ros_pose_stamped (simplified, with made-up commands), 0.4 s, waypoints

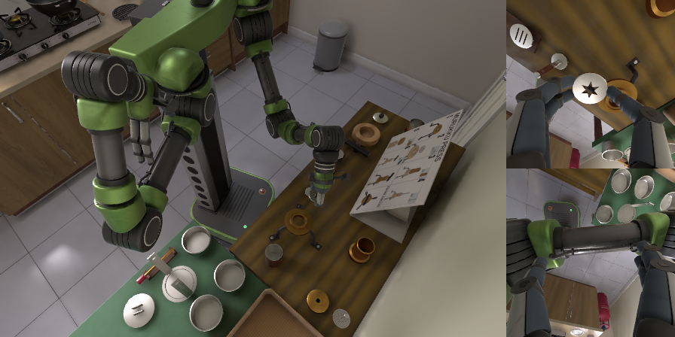R 110 -395 1388, 0 0 -100, 18 -98 0, 126, tips 0 -75 146, 12 74 147, -12 74 147. L 501 -200 1032, 0 1 -100, 34 -94 -1, 45, tips 0 31 145, 12 -31 147, -12 -30 147. Base. Camera 516 -705 1901, -25 50 -83, 91 41 -3
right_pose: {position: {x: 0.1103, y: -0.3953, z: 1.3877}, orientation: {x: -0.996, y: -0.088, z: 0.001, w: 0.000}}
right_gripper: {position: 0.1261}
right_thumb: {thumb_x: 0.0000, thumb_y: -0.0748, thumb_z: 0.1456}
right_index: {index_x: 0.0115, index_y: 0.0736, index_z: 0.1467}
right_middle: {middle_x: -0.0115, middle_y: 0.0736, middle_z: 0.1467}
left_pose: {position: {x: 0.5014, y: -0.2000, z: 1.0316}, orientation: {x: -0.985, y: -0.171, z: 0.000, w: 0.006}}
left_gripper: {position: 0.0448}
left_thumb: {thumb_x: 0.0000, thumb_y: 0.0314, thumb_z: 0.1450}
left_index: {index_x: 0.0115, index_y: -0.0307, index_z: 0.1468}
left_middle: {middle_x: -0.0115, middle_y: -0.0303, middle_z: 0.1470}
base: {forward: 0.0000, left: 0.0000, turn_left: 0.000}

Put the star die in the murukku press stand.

right_pose: {position: {x: 0.1103, y: -0.3950, z: 1.3877}, orientation: {x: -0.996, y: -0.088, z: 0.000, w: 0.001}}
left_pose: {position: {x: 0.4727, y: -0.2843, z: 1.0050}, orientation: {x: -0.993, y: -0.114, z: 0.000, w: 0.003}}
left_gripper: {position: 0.0304}
left_thumb: {thumb_x: 0.0000, thumb_y: 0.0230, thumb_z: 0.1428}
left_index: {index_x: 0.0115, index_y: -0.0231, index_z: 0.1456}
left_middle: {middle_x: -0.0115, middle_y: -0.0227, middle_z: 0.1457}
base: {forward: 0.0001, left: 0.0000, turn_left: 0.000}
